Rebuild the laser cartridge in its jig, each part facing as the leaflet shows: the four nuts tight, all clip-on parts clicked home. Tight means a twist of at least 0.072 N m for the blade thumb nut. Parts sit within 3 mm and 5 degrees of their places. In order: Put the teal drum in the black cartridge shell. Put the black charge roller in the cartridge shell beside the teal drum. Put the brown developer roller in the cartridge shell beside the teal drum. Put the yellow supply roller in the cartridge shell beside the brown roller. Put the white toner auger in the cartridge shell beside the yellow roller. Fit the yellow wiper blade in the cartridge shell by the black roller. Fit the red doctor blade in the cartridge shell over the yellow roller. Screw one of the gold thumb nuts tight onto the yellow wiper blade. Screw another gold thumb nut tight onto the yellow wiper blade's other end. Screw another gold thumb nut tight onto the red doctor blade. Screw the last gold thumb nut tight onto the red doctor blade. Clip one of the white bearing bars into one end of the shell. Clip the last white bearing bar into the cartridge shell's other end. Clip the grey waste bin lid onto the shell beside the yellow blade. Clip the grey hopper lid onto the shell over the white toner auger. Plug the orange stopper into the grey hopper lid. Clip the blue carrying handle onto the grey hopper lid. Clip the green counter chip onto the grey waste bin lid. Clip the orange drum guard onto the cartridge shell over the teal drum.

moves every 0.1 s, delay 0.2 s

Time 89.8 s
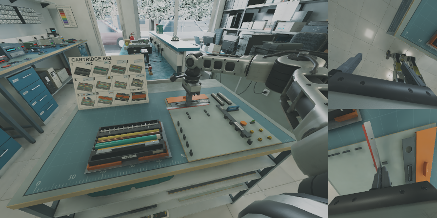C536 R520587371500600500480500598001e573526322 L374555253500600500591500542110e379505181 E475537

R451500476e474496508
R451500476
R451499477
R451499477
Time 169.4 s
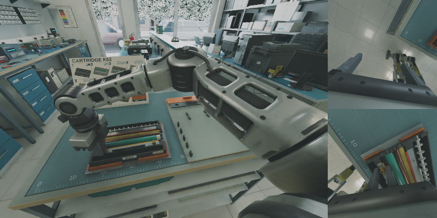C536 R438595311500600500483500599019e508524318 L375556253500600500591500542110e379505181 E475537

R500500500500446500500
R500500501501446500500e501503501
R500500500500445500500
R500500500500445500500e499501500
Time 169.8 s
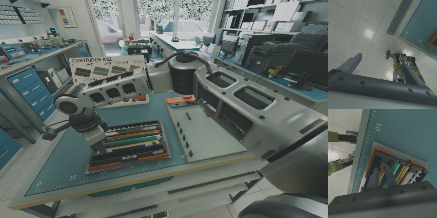C536 R438595311500600500416500555019e508526319 L375556253500600500591500542110e379505181 E475537

R500500500500445500500
R500500500500445500500
R501500500500446500500
R500500500500446500500e499502500
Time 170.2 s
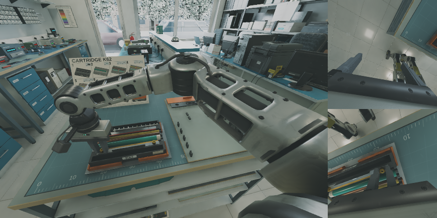C536 R438595311500600500403500475019e509528319 L375556253500600500591500542110e379505181 E475537

R500500500500445500500
R500500500500445500500
R500500500500449500500e499502500
R500500500500468500500
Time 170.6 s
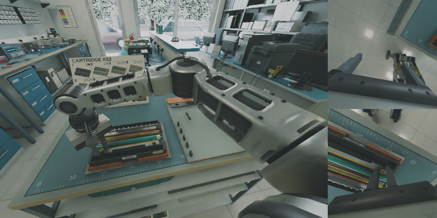C536 R438595311500600500452500412019e509530320 L375556253500600500591500542110e379505181 E475537

R500500500
R500500500500498500500
hold
hold
